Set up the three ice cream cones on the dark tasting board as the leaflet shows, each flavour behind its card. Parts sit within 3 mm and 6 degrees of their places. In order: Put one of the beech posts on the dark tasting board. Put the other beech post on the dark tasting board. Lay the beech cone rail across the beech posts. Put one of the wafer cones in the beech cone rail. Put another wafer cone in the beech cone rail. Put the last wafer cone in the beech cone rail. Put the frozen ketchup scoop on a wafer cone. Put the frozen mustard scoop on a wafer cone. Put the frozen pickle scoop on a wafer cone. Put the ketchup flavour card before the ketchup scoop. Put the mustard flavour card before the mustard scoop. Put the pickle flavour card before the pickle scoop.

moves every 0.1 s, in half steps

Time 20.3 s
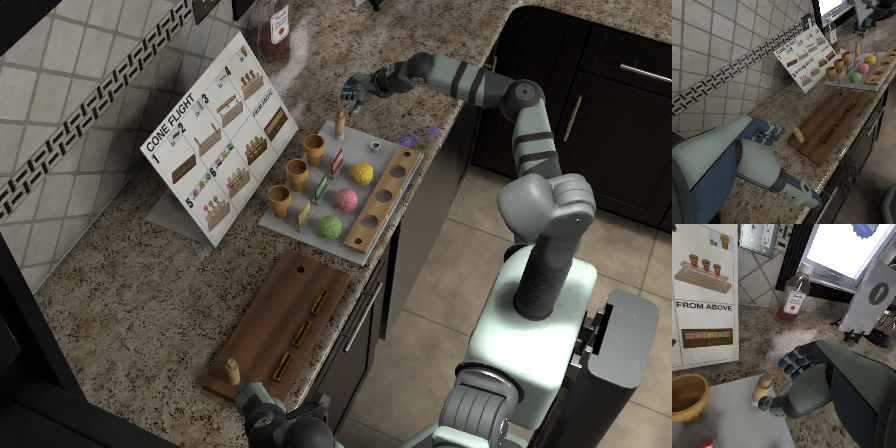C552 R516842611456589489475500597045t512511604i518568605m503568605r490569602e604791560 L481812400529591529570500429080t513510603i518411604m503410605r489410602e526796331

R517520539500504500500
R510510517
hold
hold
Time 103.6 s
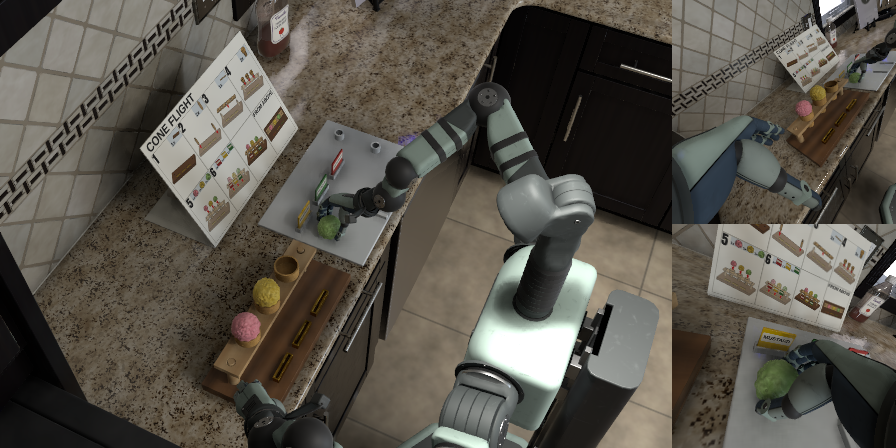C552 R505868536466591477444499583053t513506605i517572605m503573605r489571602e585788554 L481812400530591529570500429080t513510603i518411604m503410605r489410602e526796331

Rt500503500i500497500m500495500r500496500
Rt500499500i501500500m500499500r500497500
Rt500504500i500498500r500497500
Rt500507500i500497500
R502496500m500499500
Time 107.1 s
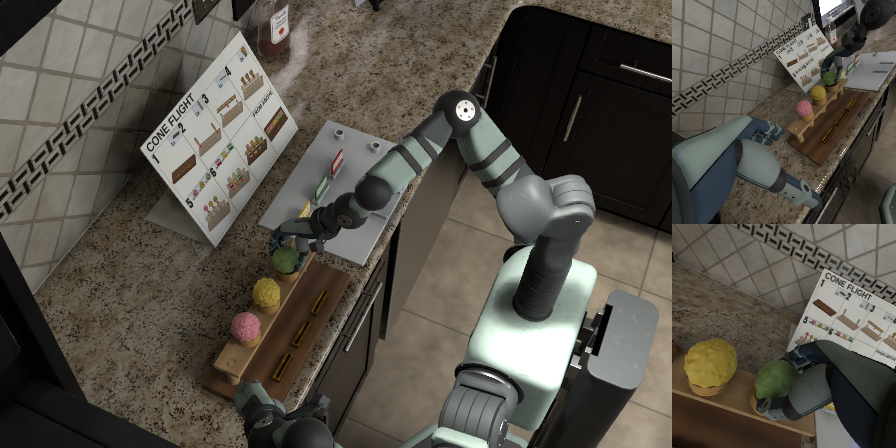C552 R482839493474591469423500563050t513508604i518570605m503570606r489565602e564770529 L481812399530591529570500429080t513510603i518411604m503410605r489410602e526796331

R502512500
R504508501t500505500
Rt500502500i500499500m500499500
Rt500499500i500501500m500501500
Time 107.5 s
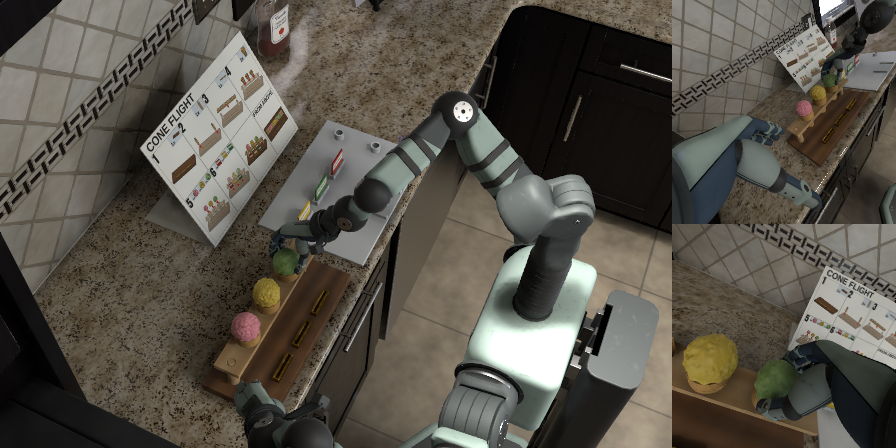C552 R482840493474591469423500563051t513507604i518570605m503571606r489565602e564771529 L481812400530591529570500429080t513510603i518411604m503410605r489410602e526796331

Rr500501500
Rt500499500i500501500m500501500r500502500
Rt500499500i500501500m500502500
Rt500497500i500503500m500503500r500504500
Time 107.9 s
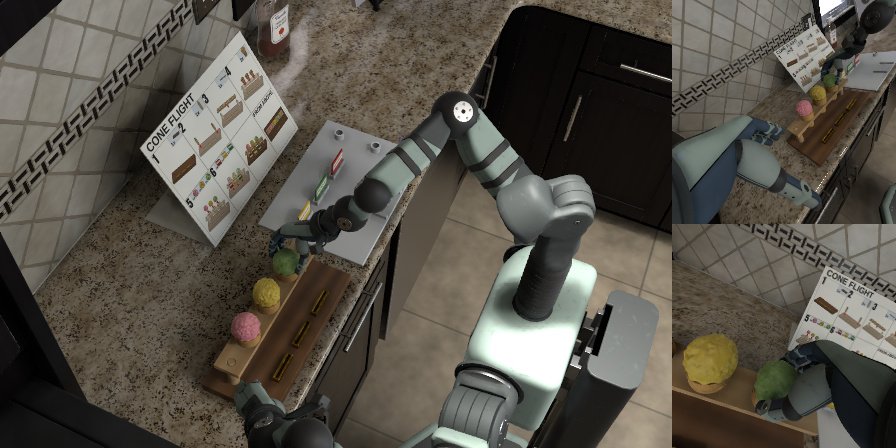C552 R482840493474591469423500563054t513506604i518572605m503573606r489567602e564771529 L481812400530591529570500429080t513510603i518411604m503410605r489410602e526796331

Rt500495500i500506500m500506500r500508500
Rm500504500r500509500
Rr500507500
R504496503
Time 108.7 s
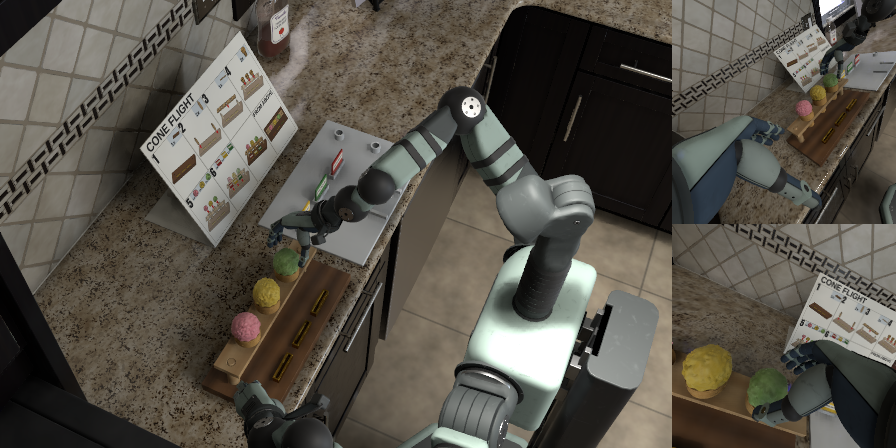C552 R483833494474591469423500563067t513500604i518579605m503579605r489580602e566768529 L481812399530591529570500429080t513510603i518411604m503410605r489410602e526796331

R518472545m500502500
R522498564500498502500t500502500i500498500m500498500r500498500
R523514568500494502500t500506500i499497500
R523516566501490504500t500502500i500498500m500499500e541532556
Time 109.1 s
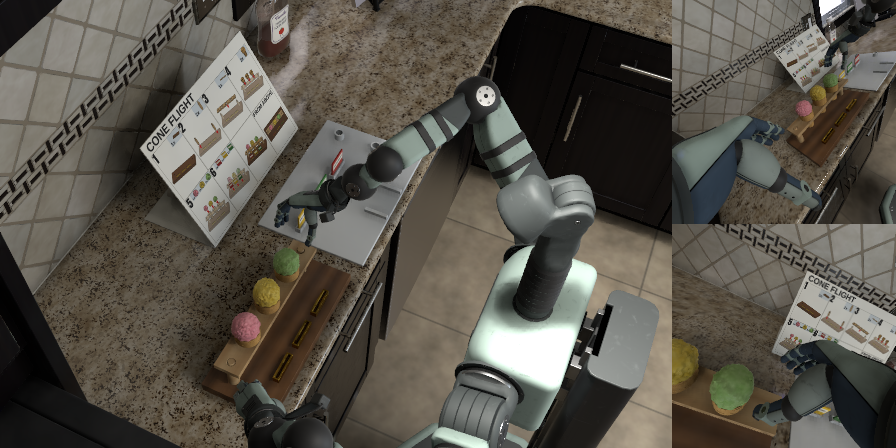C552 R486832507474591468421499561063t513502604i518578605m503578605r489579602e574769537 L481812400530591529570500429080t513510603i518411604m503410605r489410602e526796331

R527518570501488504500t500503500i500497500m500497500r500497500
R529518583501486504500t500505500i500497500m500498500r500494500
R532520593501486504500t500502500i500498500r500498500
R534524602501486504500t500504500i500496500m500496500r500497500
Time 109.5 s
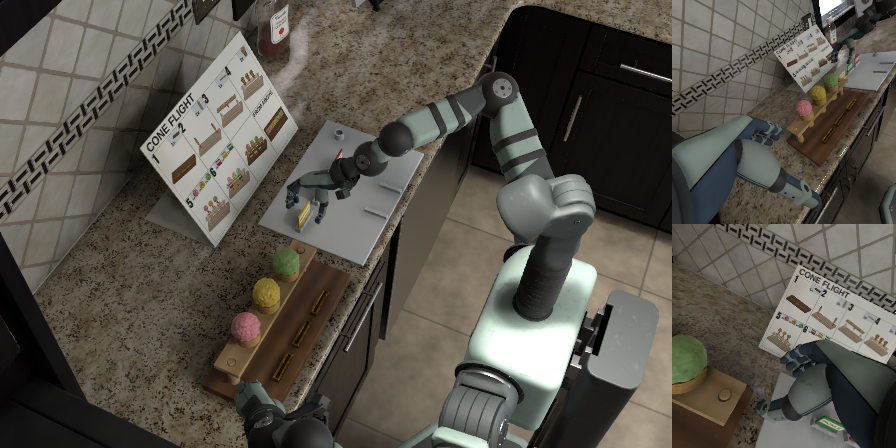C552 R492836524474591466415495553058t513505604i518575605m503576605r489575602e587777550 L481812400530591529570500429080t513510603i518411604m503410605r489410602e526796331

R536526606501486504500t500504500i500494500m500495500r500496500
R536526606501488504500t500505500i500494500m500495500r500495500
R534524604501488504500t500504500i500495500m500495500r500495500
R534524602501486504500t500505500i500495500m500495500r500495500e547546523
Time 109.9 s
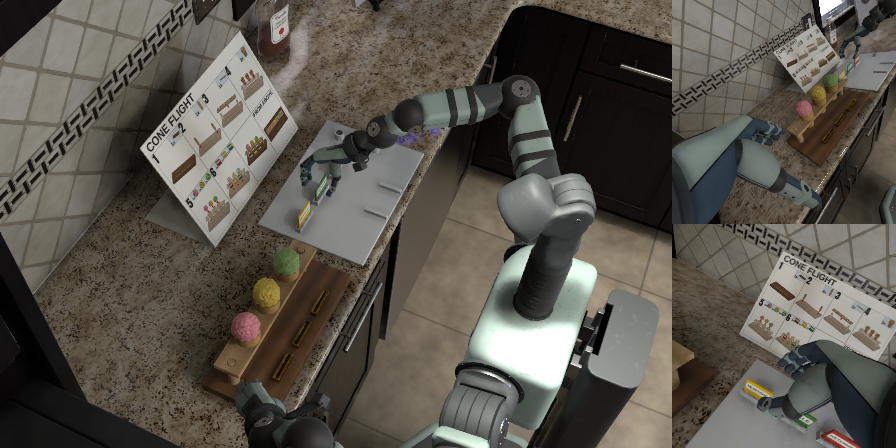C552 R498842547474590465411492545046t513510604i518568605m503570605r489569602e600787558 L481812400530591529570500429080t513510603i518411604m503410605r489410602e526796331

R534524602501486504500i500496500m500495500r500495500
R534524604501488504500t500504500i500496500m500495500r500495500
R533522599501488504500t500504500i500496500m500495500r500496500
R532522591501486504500t500502500i500498500m500499500r500495500
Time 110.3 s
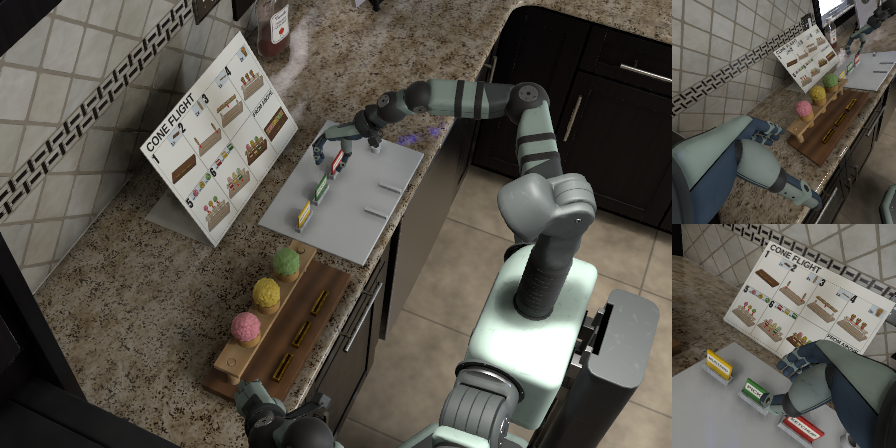C552 R505847568475590463407489536036t513515604i518563605m503564605r489563602e607794561 L481812400529591529570500429080t513510603i518411604m503410605r489410602e526796331

R526518574503486505500t500506500i500496500m500499500
R522514560503488505500t500501500i500498500m500498500r500498500
R519510555501492504500t500504500i500497500m500495500r500498500
R518512557500494502500t499500500i500500501m500501500
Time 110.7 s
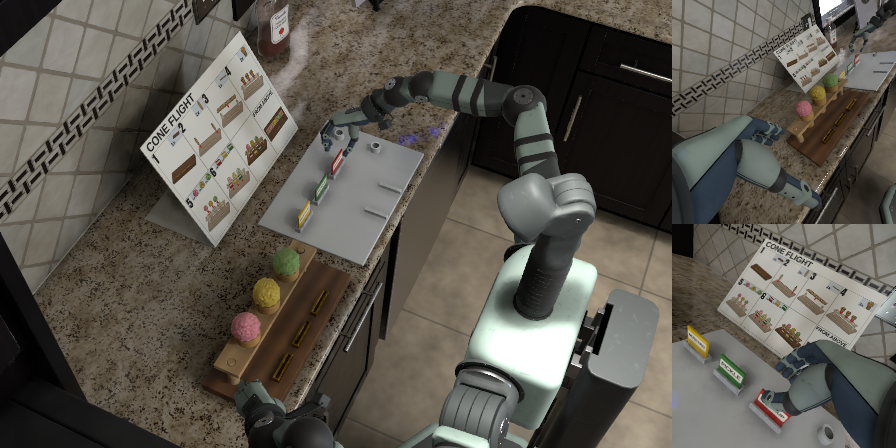C552 R509850582475589463405486528029t513518604i518560605m503561605r489560602e606797561 L481812400529591529570500429080t513510603i518411604m503410605r489410602e526796331

R517510551t500505500i500497500m500500499
R515508540t500501500i500499500m500499500
R509504521t500502499i500497499m500499500
Rt500505499i500496499m500498500
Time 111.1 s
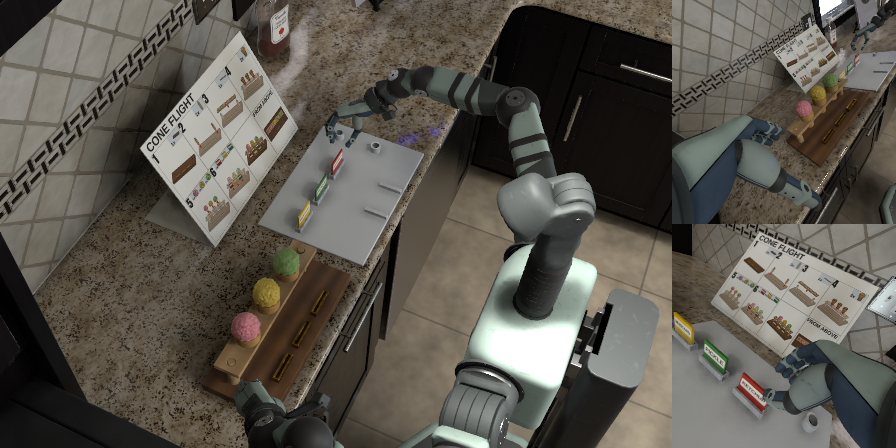C552 R511852589476589462405486527026t513521604i518558605m503561605r489559602e603798561 L481812400529591529570500429080t513510603i518411604m503410605r489410602e526796331

Rt500499500i500501500m500498500
Rt500498501
hold
hold
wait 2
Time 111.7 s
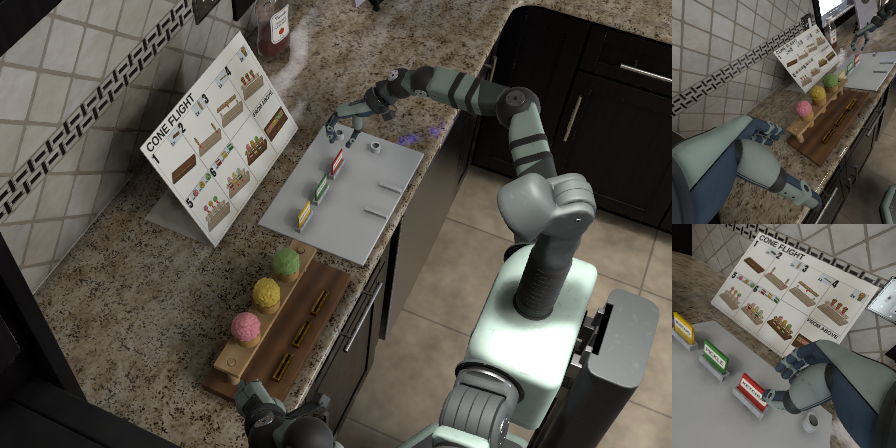C552 R511852589476589462405486527027t513520605i518559605m503559605r489559602e603798561 L481812400529591529570500429080t513510603i518411604m503410605r489410602e526796331

hold
R501504496t500502499r500499500
R499512492t500507499i500497500m500499500r500497500
R498520488502500500500t500502500i500499500r500499500
R496526487t500502500i500496500m500496500r500497500
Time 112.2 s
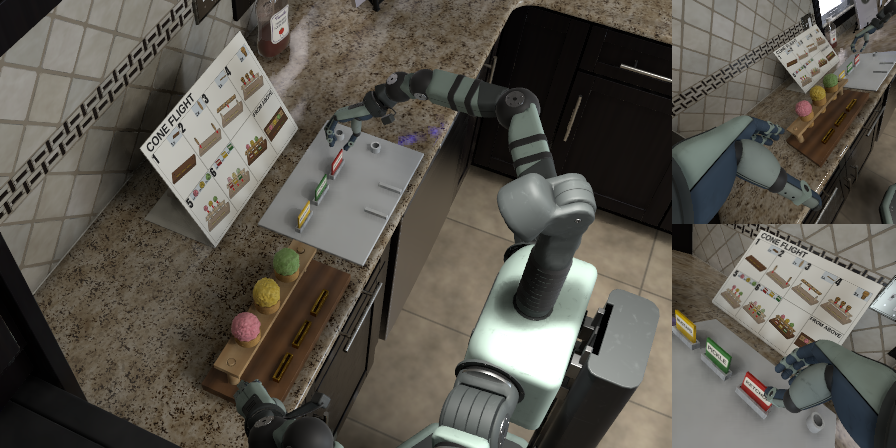C552 R510855587476590463405486527021t513524604i518557605m503558605r489557602e603799561 L481812400529591529570500429080t513510603i518411604m503410605r489410602e526796331

R496528485
R496530485t500503499m500501500r500497500
R496526487t500499500m500500501r500499500
R497520490r500499500
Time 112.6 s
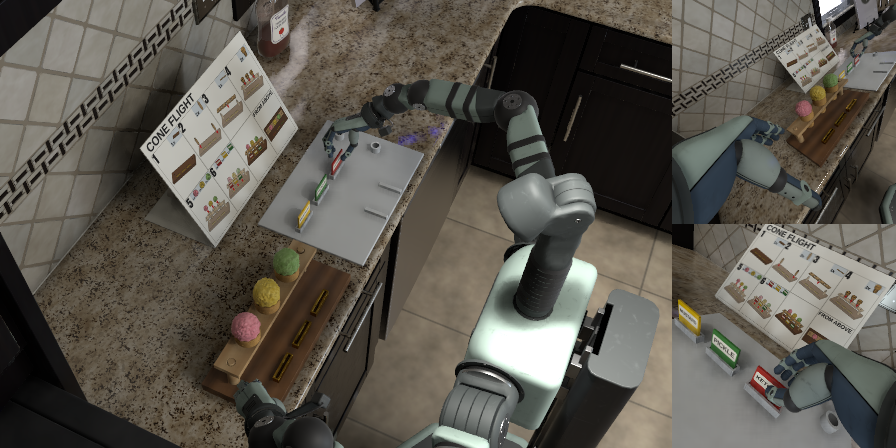C552 R509861585476590463405486527018t513525604i518555605m503557605r489554602e603801562 L481812400529591529570500429080t513510603i518411604m503410605r489410602e526796331

Rt500503499i500497499m500498499
Rt500500501i500499500m500498500
Rt500500501m500499500
Rt500503500i500498500m500498500r500495500
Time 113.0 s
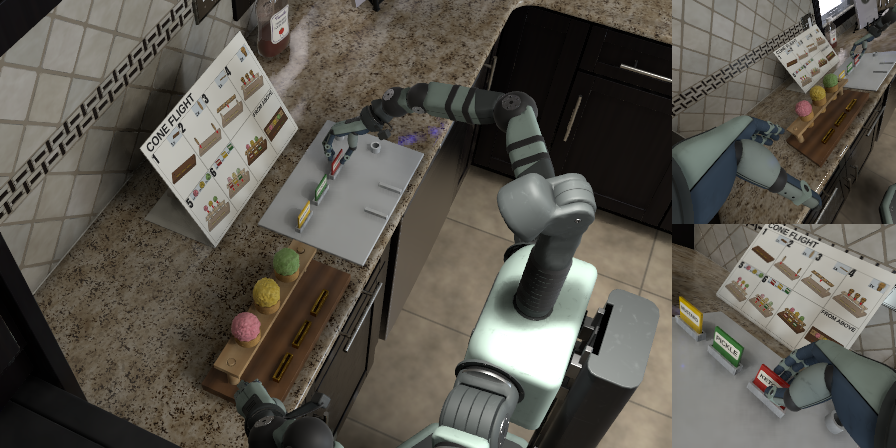C552 R509862584476590463405486527017t512524605i518553605m503555605r489554602e603802562 L481812400529591529570500429080t513510603i518411604m503410605r489410602e526796331

Rt500501500i500499500r500499500
Rt500504500i500496500m500495500r500497500
Rt500504500i500496500r500495500
Rt500505500i500496500m500495500r500495500
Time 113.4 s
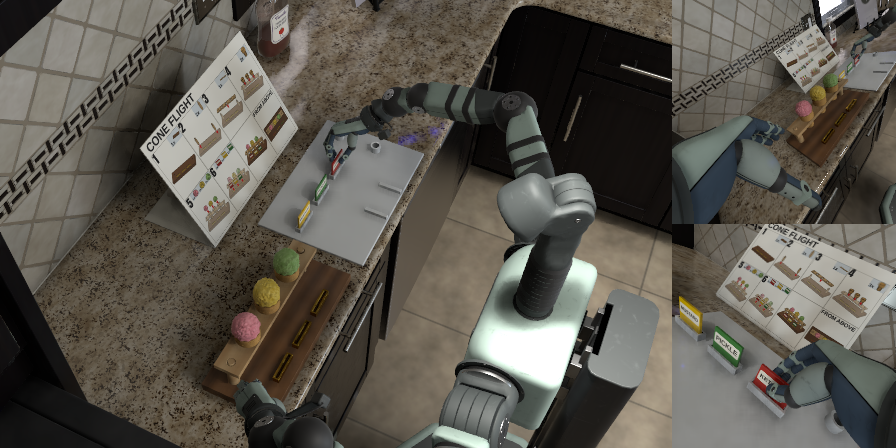C552 R509862584476590463405486527008t513529604i518549605m503550605r489548602e603802562 L481812400529591529570500429080t513510603i518411604m503410605r489410602e526796331

Rt500505500i500495500m500495500r500495500
Rt500504500i500496500m500495500r500495500
Rt500505500i500495500m500495500
Rt500503499i500498499m500500499r500496500
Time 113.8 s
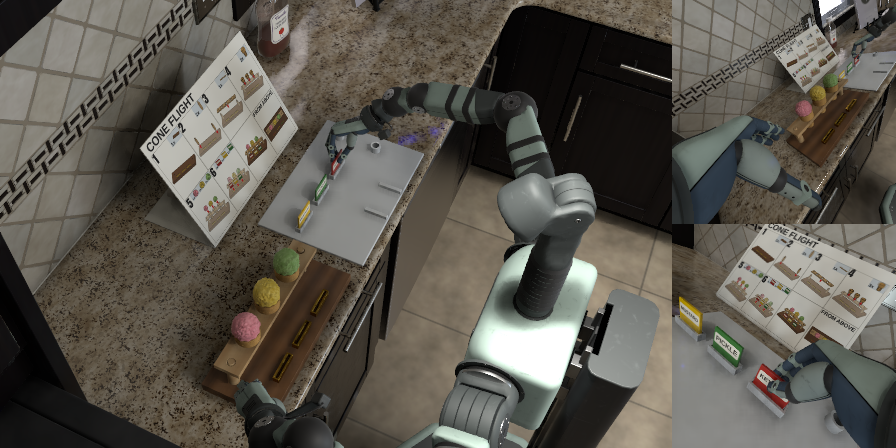C552 R509862584476590463405486527001t513532605i518546606m503544606r489543602e603802562 L481812400529591529570500429080t513510603i518411604m503410605r489410602e526796331

Rt501508497i500495498m500499499
Rt501514494i499493496m500498498
Rt501514494i499492496
R502492498t501514495i499491497m500497499r501497499
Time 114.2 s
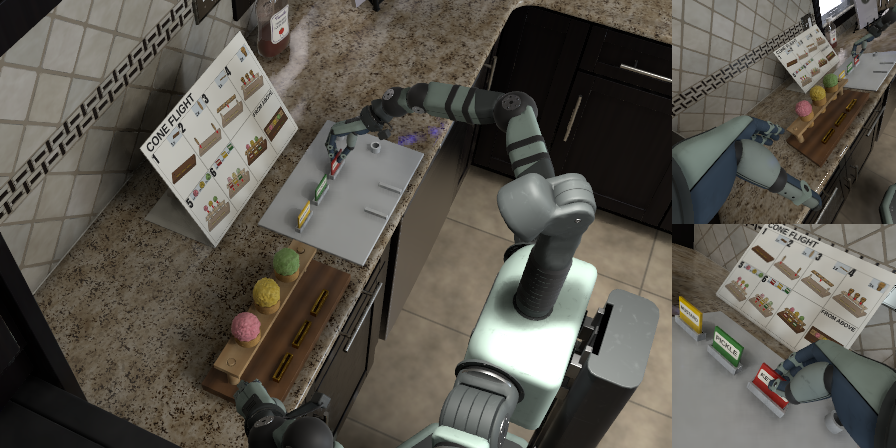C552 R509862584476590463405486527000t513534604i517547605m503545604r489542602e603802562 L481812400530591529570500429080t513510603i518411604m503410605r489410602e526796331

R502480498t501513495
R502466498
R501454496i500490496
R499438492
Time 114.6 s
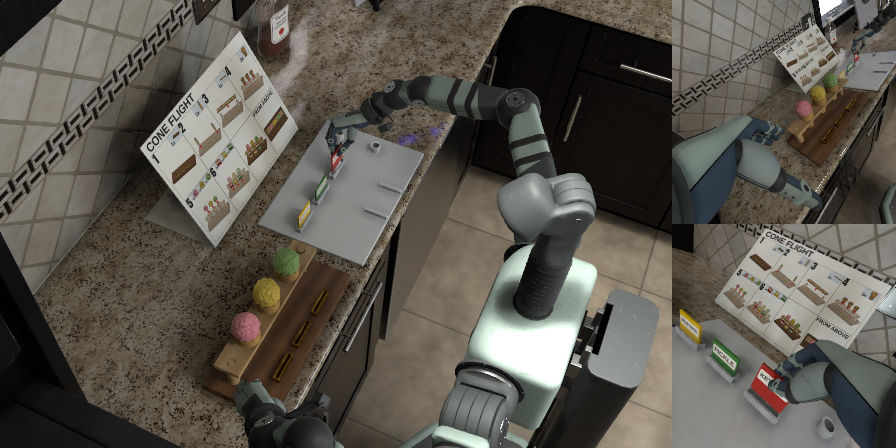C552 R509855584476590463405486527000t513533604i518546606m503544605r490541602e604799561 L481812400529591529570500429080t513510603i518411604m503410605r489410602e526796331

R498420486e507474495
R499404480
R498398473
R492404454
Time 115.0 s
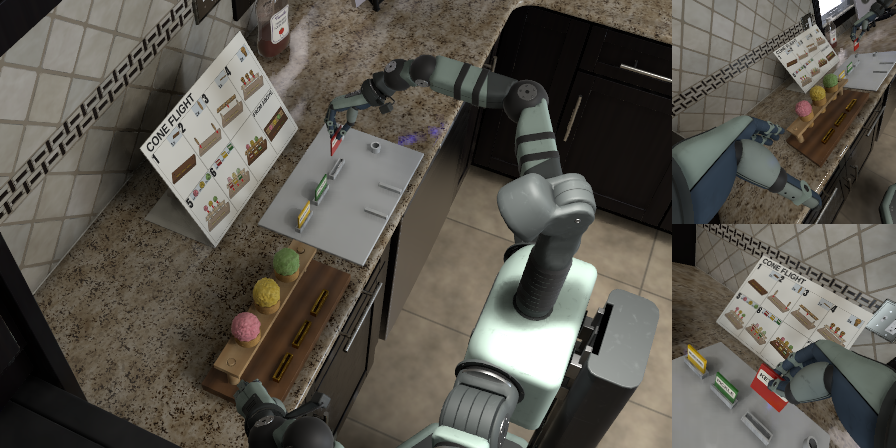C552 R508835579476590463405485527000t514533604i518546605m503544605r490541602e606792560 L481812400529591529570500429080t513510603i518411604m503410605r489410602e526796331

R487418434
R483438415498500502500
R481458404
R482476399498500502500
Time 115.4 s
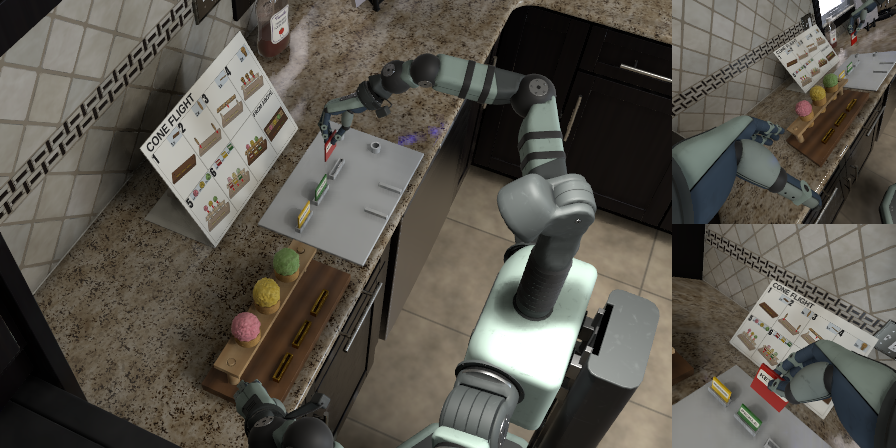C552 R504824561475589462405485528000t514533604i518546605m503544605r490541602e608786558 L481812400530591529570500429080t513510603i518411604m503410605r489410602e526796331

R480486394498500502500
R478488394496500501500
R478490394496500501500
R480490394e473486492
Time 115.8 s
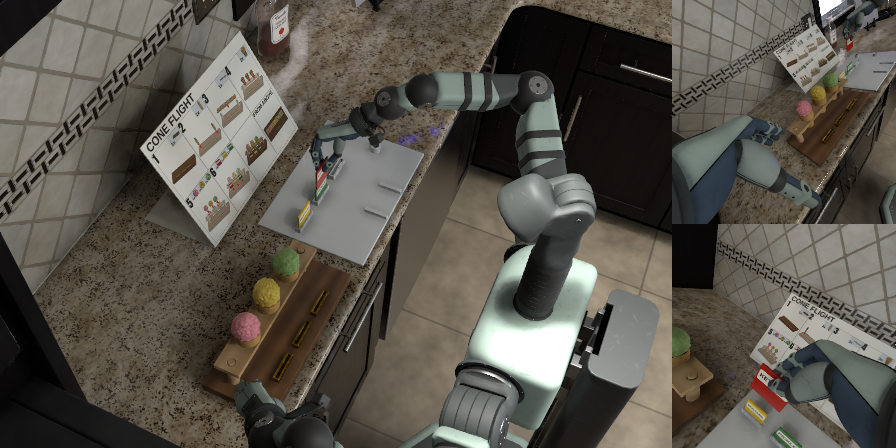C552 R499822539474588460405485528000t514533604i518546605m503544605r490541602e606783557 L481812400530591529570500429080t513510603i518411604m503410605r489410602e526796331

R480492394498498502500t499513495
R480492394498500502500
R480490394497500504500
R480490394497500504500
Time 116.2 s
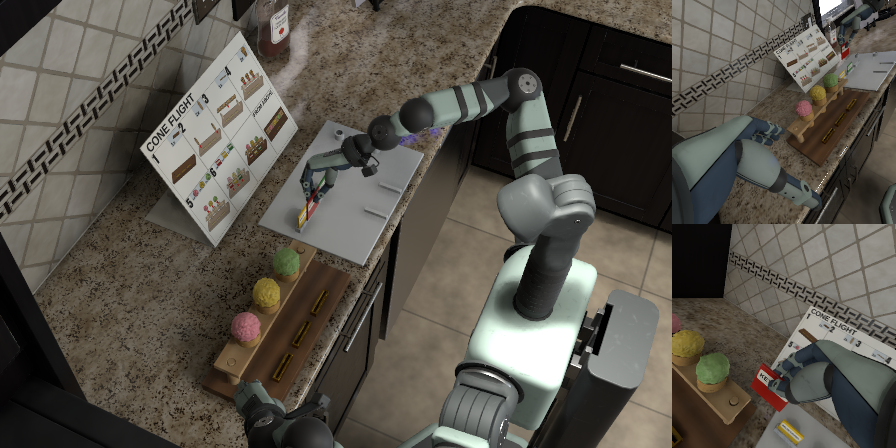C552 R495820516473587459405484528000t513533604i518546605m503544605r490541602e599778553 L481812400530591529570500429080t513510603i518411604m503410605r489410602e526796331

R480490394496500501500
R480490394496500501500
R480490394e437470459
R480492394498500502500
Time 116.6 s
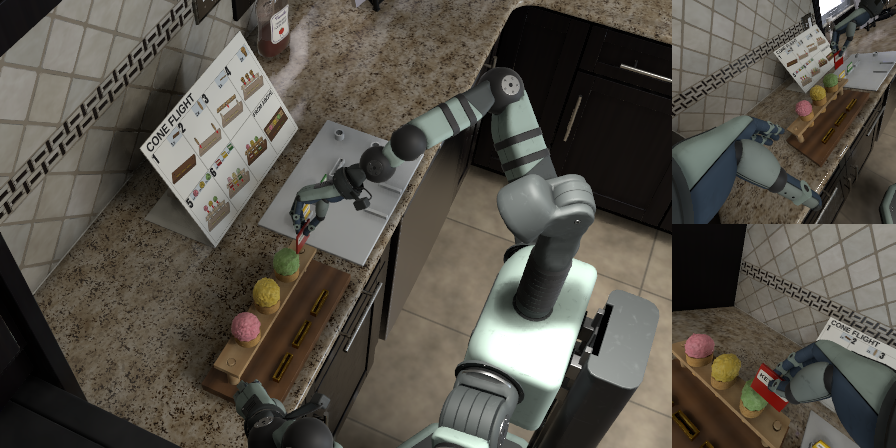C552 R490818494473586457406484529000t513533604i518546605m503544605r490541602e587771546 L481812400529591529570500429080t513510603i518411604m503410605r489410602e526796331

R480492394498500502500
R480492394497500504500
R480492394495500503500
R482498399
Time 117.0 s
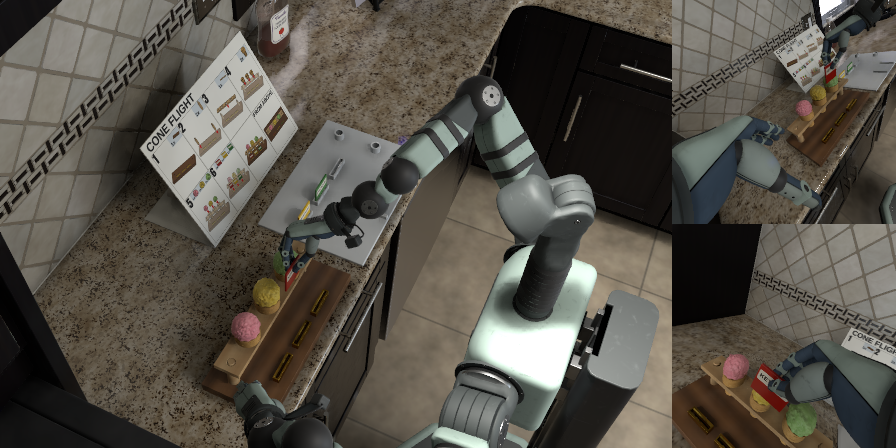C552 R486817471472585455406484529000t513533604i518546605m503544605r490541602e574764533 L481812399530591529570500429080t513510603i518411604m503410605r489410602e526796331

R483510403496500501500e439494433
R486528413e440506439
R488546428
R491562446
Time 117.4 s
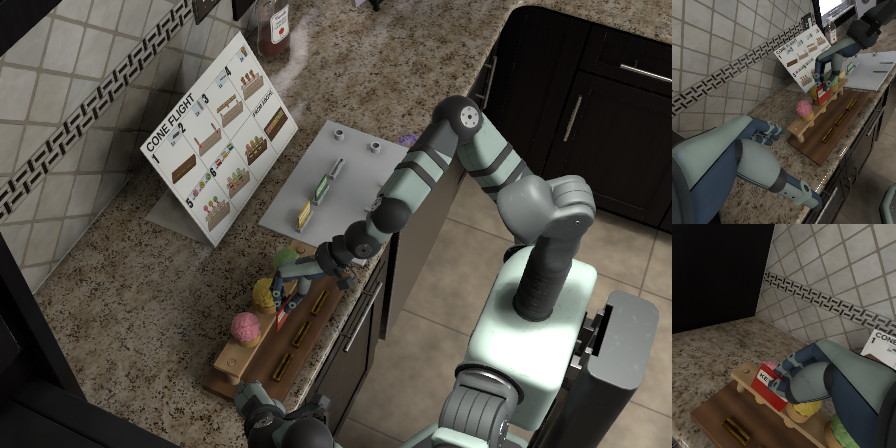C552 R482824453471584454406484529000t513533604i518546605m503544605r490541602e562764519 L481812399530591529570500429080t513510603i518411604m503410605r489410602e526796331

R495576465500500502500
R499584478
R502584484
R502574488
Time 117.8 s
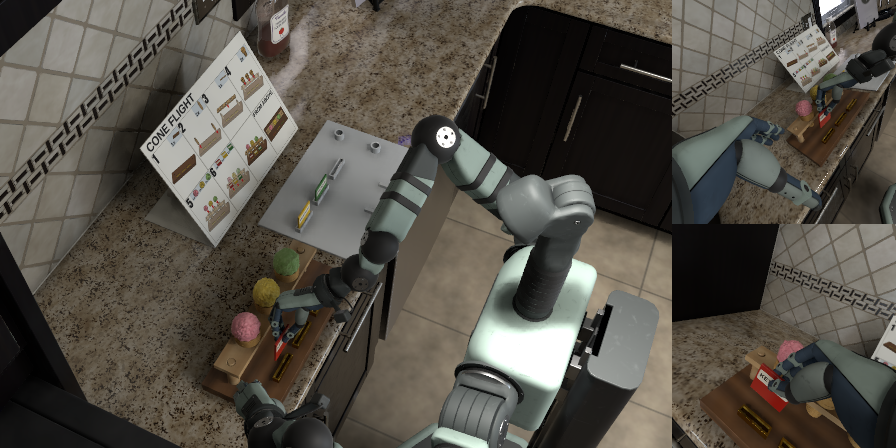C552 R482842448471584454406484530000t513533604i518546605m503544605r490541602e553771513 L481812400530591529570500429080t513510603i518411604m503410605r489410602e526796331

R501558494
R503540496r500497498
R504530499
R504520501e490520503
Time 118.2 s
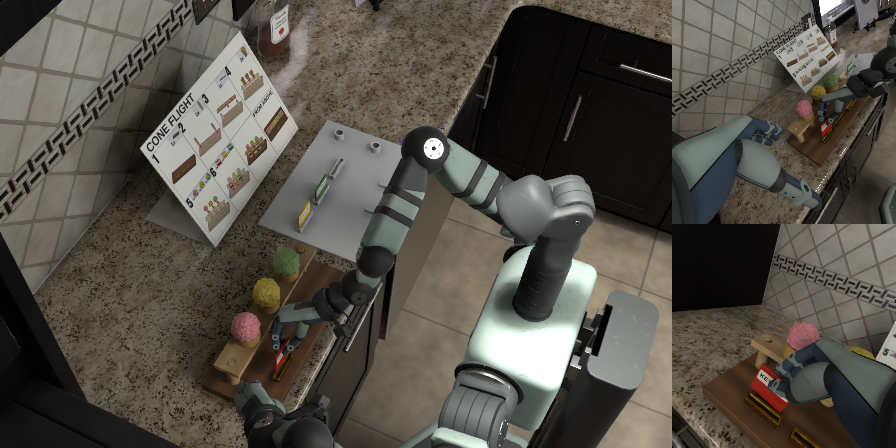C552 R481850447471584454406483530000t513533604i518546605m503544605r489541602e549777512 L481812399530591529570500429080t513510603i518411604m503410605r489410602e526796331

hold
hold
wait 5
R504500503
hold
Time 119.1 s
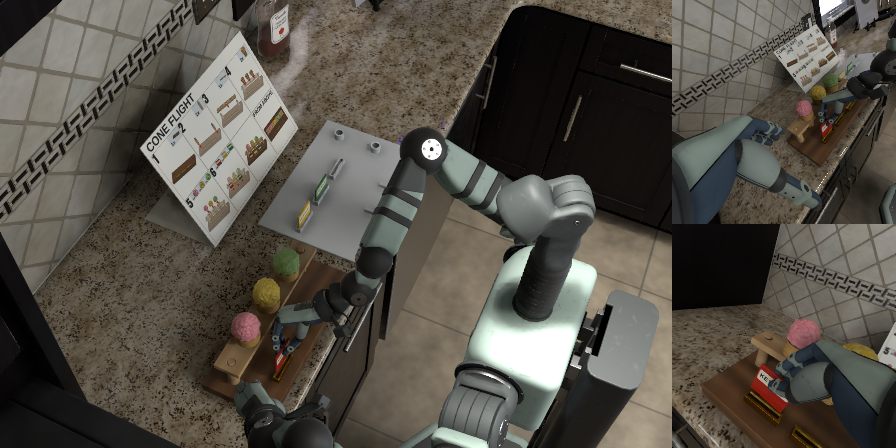C552 R481851448471584454406483530000t513533604i518546605m503544605r489541602e549778512 L481812400530591529570500429080t513510603i518411604m503410605r489410602e526796331

R504498503
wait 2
R504500501
R504504501
R504508499
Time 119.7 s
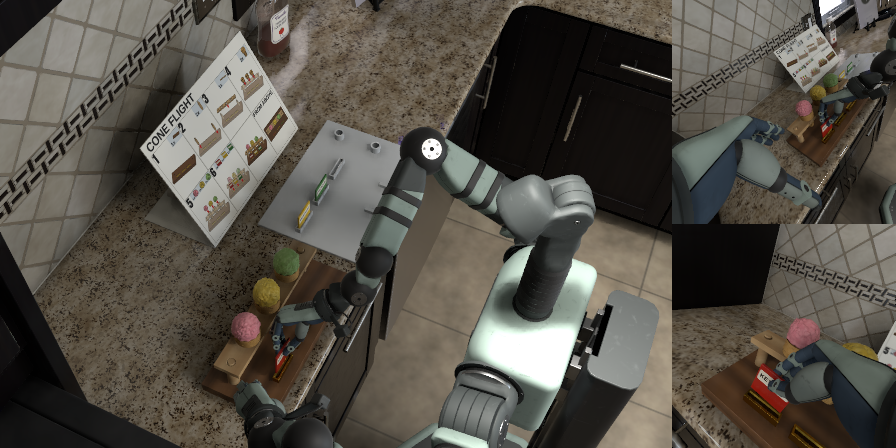C552 R482852448471584454406483530000t513533604i518546605m503544605r489541602e549778513 L481812400530591529570500429080t513510603i518411604m503410605r489410602e526796331

R504508499
R504508501
R504508501
R504508501
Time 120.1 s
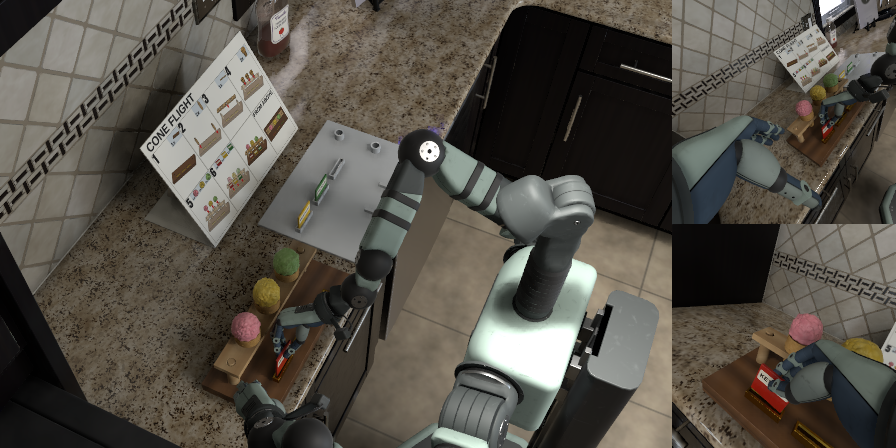C552 R482854448471584454406483530000t513533604i518546605m503544605r489541602e548779512 L481812400530591529570500429080t513510603i518411604m503410605r489410602e526796331

R504506503
R505502505502500500500
R503500505504500499500t499513495i498490496m501497498
R502500500506500497500
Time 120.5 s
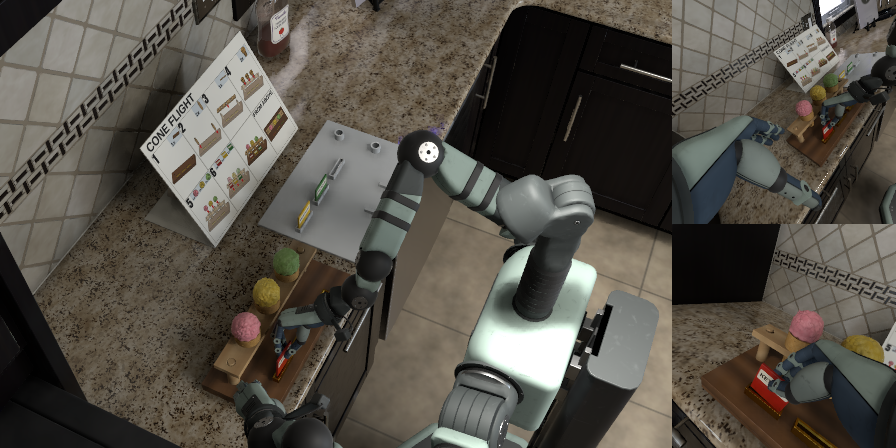C552 R482855448471585455406483529000t513533604i518546605m503544604r489541602e548780512 L481812400530591529570500429080t513510603i518411604m503410605r489410602e526796331

R501504496511500495500
R501506494513500494500
R501506494511500493500
R501508496506500497500
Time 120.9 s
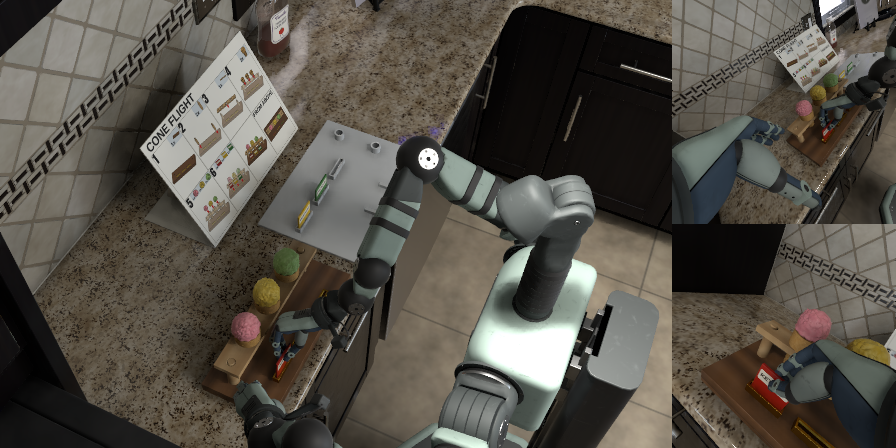C552 R482856447475589462405485528000t513533604i517545605m504544604r489541602e546778507 L481812399530591529570500429080t513510603i518411604m503410605r489410602e526796331

R500508498504500499500
R502508500
R502504500
hold
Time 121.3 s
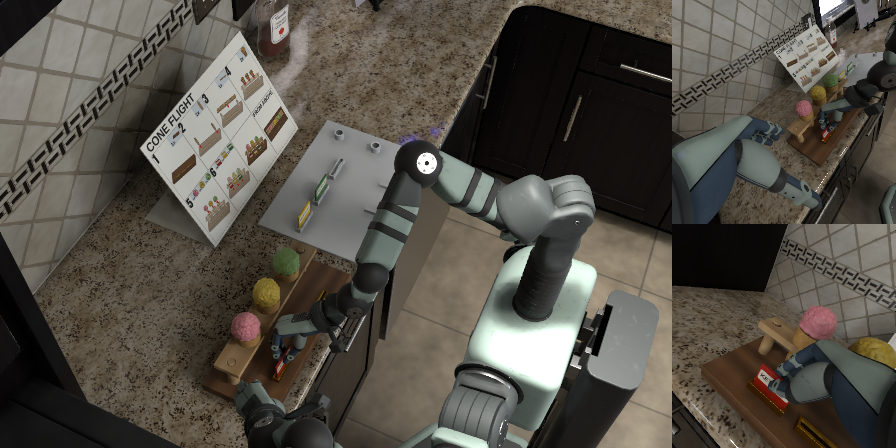C552 R481858447475590464405485528000t513533604i517545605m504544604r489540602e546779505 L481812400530591529570500429080t513510603i518411604m503410605r489410602e526796331

hold
R504500501t499510496i500493497m500498499r501499500
Rt500503499i500498499m500499500r500499500
Rt500499500i500501500m500501500r500501500
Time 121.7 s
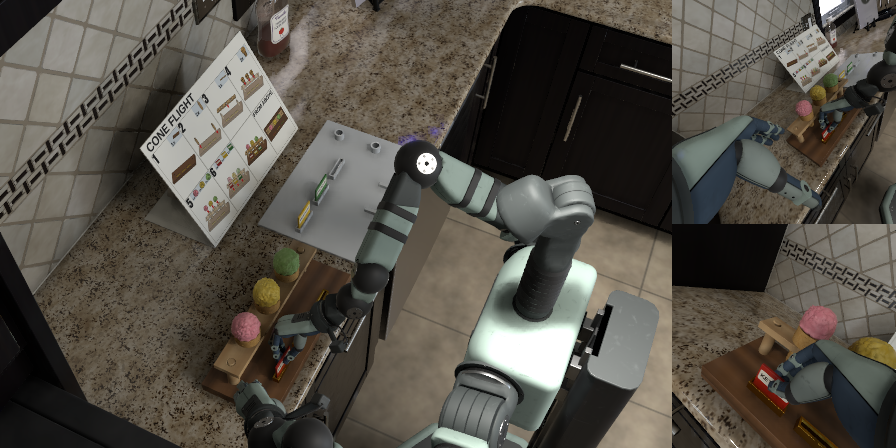C552 R481858447475590464405485528000t513532604i517546605m504544604r489541602e546779505 L481812400530591529570500429080t513510603i518411604m503410605r489410602e526796331

hold
Ri500501500m500501500r500501500
Rt500499500i500501500m500501500r500501500
Rt500497500i500503500m500503500r500503500
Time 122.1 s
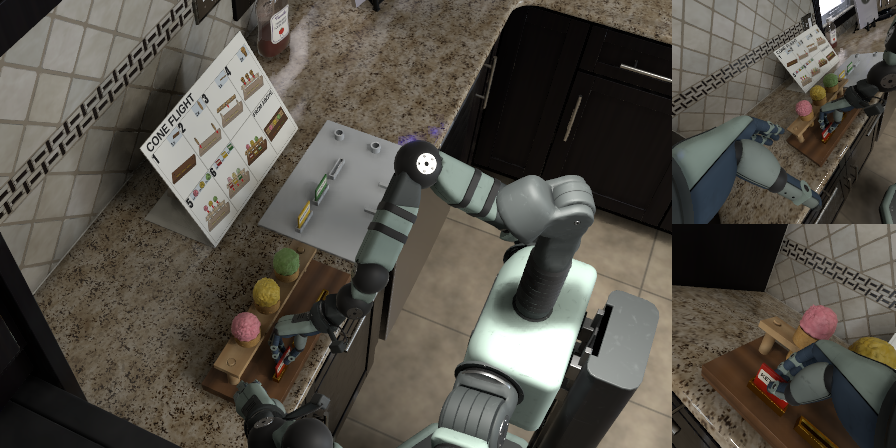C552 R481858447475590464405485528004t513530605i517548605m504545604r489542602e546779505 L481812400530591529570500429080t513510603i518411604m503410605r489410602e526796331

Rt500495500i500505500m500505500r500507500
Rt500496500m500505501r500509500
Rt500498500i501502500m500504501r500508500
R504494501
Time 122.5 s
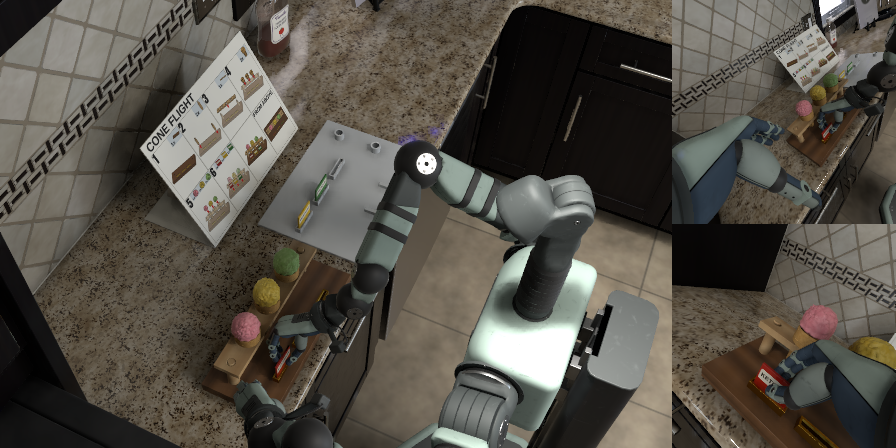C552 R481858447475590464405485528013t513526604i517552605m504551605r489552602e546779505 L481812400530591529570500429080t513510603i518411604m503410605r489410602e526796331

R504482503t500498500i501502500m499504500r500504500
R505464507t500499500i500501500m499502500r500501500
R505440511t500497500i500503500m500503500r500503500
R506422513t500498500m500502500
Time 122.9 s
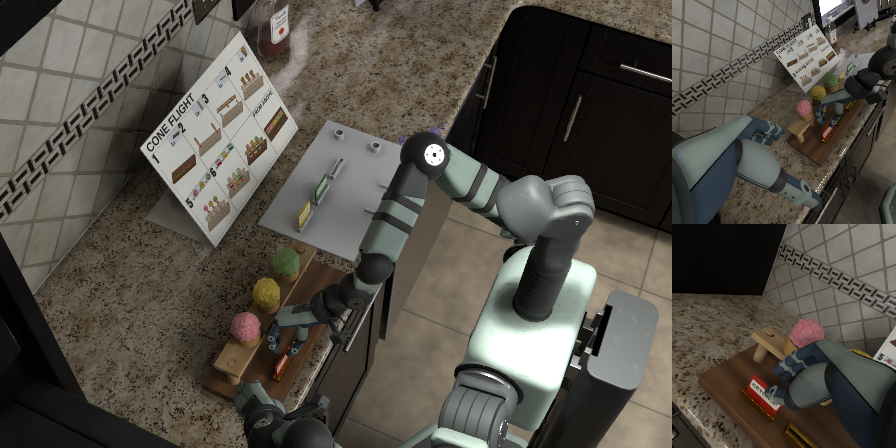C552 R482849448475590464405485528017t513525604i518554605m503554605r489555602e548775507 L481812400530591529570500429080t513510603i518411604m503410605r489410602e526796331

R506404517
R505392519
R505388525e545456522
R506390533e547464529
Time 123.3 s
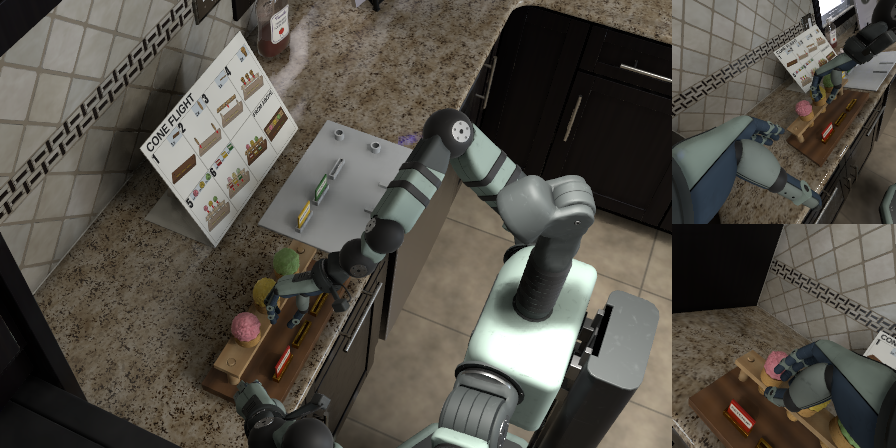C552 R482827452475590464405485528019t513524604i518555605m503555605r489556602e558764511 L481812399530591529570500429080t513510603i518411604m503410605r489410602e526796331

R507402551
R511416570t500499500m500501500
R514438591
R514460605i500501500r501501500
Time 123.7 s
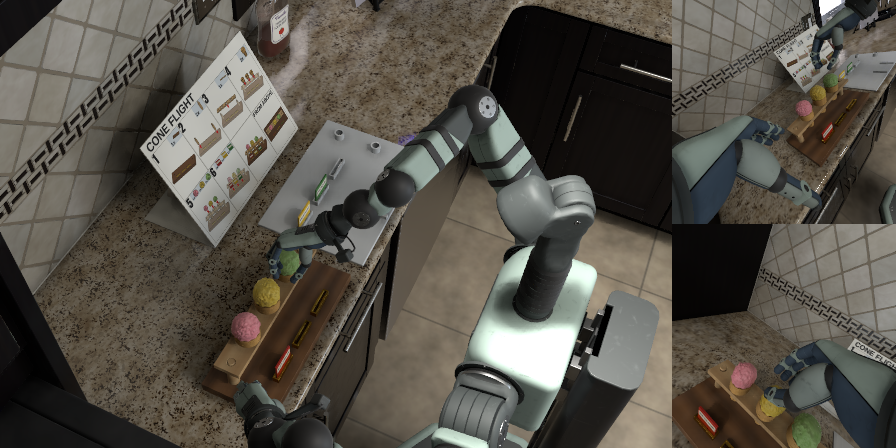C552 R484811468475590464405485528020t513523604i518555605m503556605r489556602e569759521 L481812399530591529570500429080t513510603i518411604m503410605r489410602e526796331

R515480611t500499500
R515492611t500499500i500501500m500501500r500501500
R517498611500500498500i500501500
R517500613t500499500i500501500r500501500e544534561
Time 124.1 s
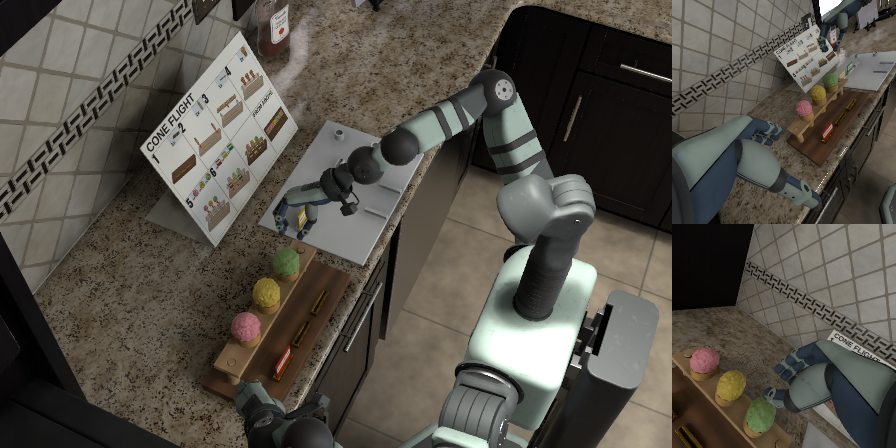C552 R486810492476590464405486528022t512522604i518557605m503557605r489557602e580763536 L481812400530591529570500429080t513510603i518411604m503410605r489410602e526796331

R517498613
R517500613t500499500i500501500m500501500r500501500
R517500613
R517502613t500498500i500501500m500501500r500501500
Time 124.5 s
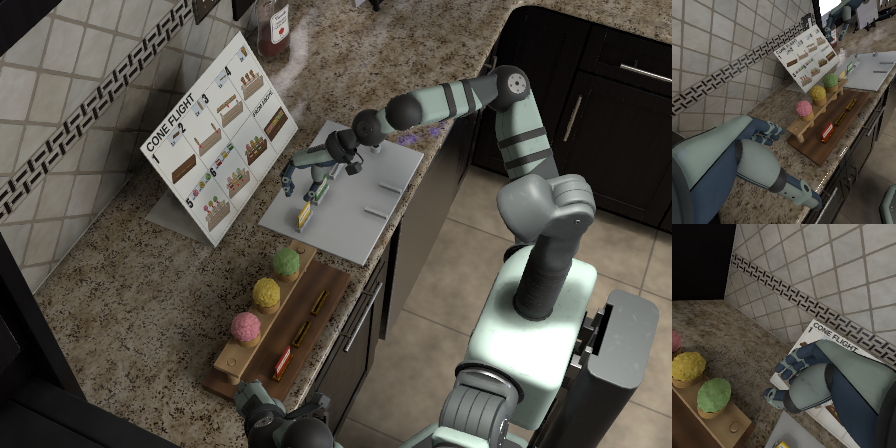C552 R489810515476590463405486527024t512521604i518558605m503558605r489558602e590770546 L481812400530591529570500429080t513510603i518411604m503410605r489410602e526796331

R515510611498502500500m500501500
R514522605
R513540593500500498500
R512556576
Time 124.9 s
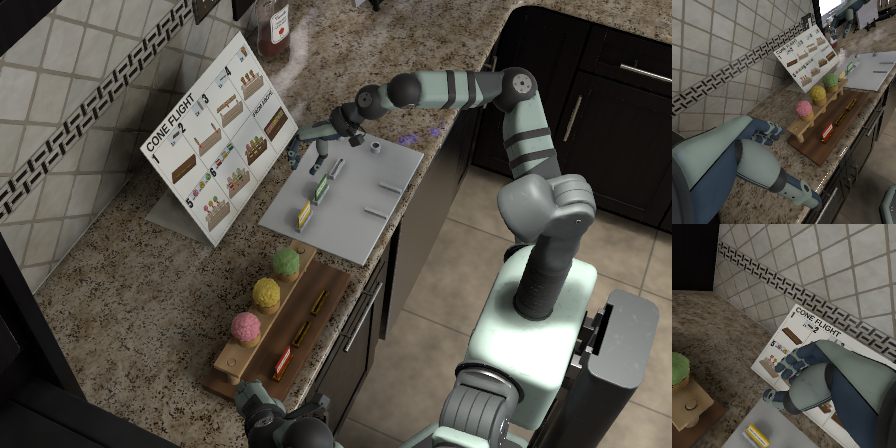C552 R491816536476590463405486528026t512520604i518558605m503559605r490559602e596776552 L481812400529591529570500429080t513510603i518411604m503410605r489410602e526796331

R510570558
R508582542
R506588527e499550522
R505590519e497550520
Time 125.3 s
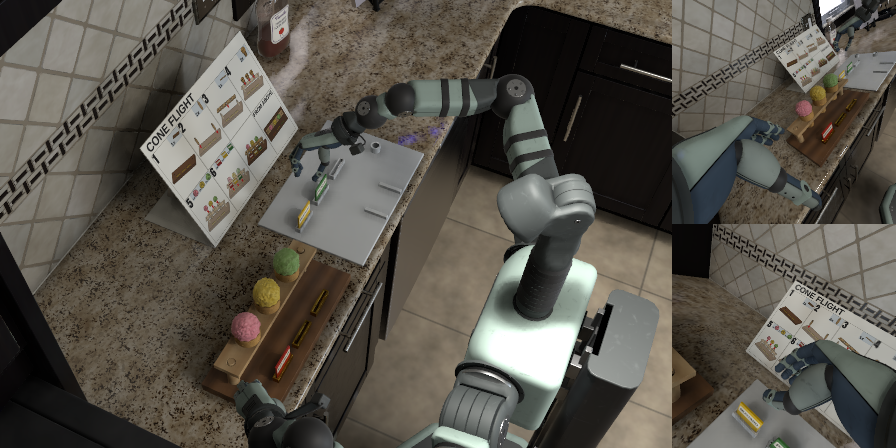C552 R492834545477590463405487528026t512520604i518558605m503559605r490559602e597785556 L481812400529591529570500429080t513510603i518411604m503410605r489410602e526796331

R504590517
R504586515
R505570511
R503548506
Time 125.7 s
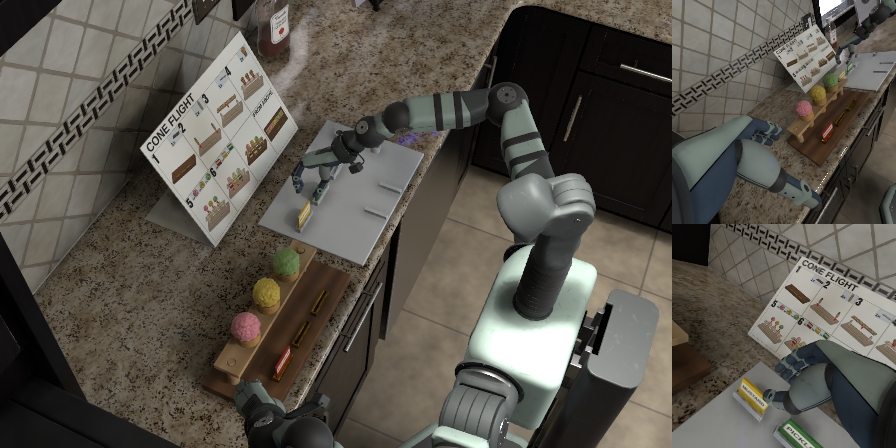C552 R492850547476590463405486528026t512520604i518558605m503559605r490559602e596793559 L481812400530591529570500429080t513510603i518411604m503410605r489410602e526796331

R504524503
R504508501
hold
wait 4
R500498498
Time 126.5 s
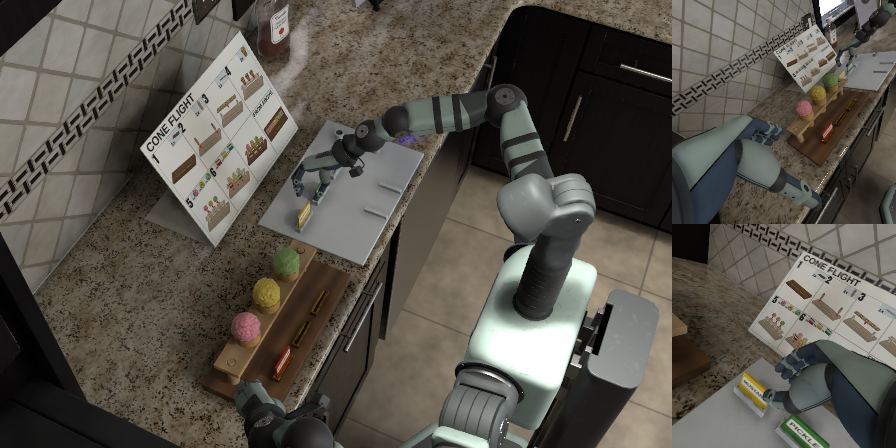C552 R492852548476590463405486528026t512520604i518558605m503559605r490559602e595794559 L481812400530591529570500429080t513510603i518411604m503410605r489410602e526796331

hold
hold
hold
R502504498t500501500i500499500m500499500r500499500
R499512496t500502500i500498500m500498500
